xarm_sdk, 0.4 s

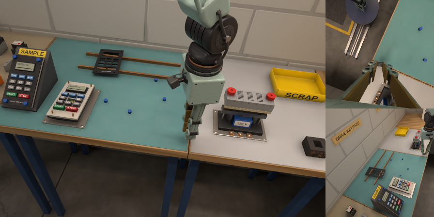R 502 -503 69, 1 0 -100, 96 28 1, 21. Camera -35 -448 669, 71 5 -70, 13 -99 6
arm.set_servo_cartesian([502.1, -502.6, 68.7, 179.5, 0.2, 106.4])
arm.set_gripper_position(102)

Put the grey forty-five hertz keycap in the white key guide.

arm.set_servo_cartesian([520.2, -416.8, 101.9, 179.8, 0.1, 85.4])
arm.set_gripper_position(75)
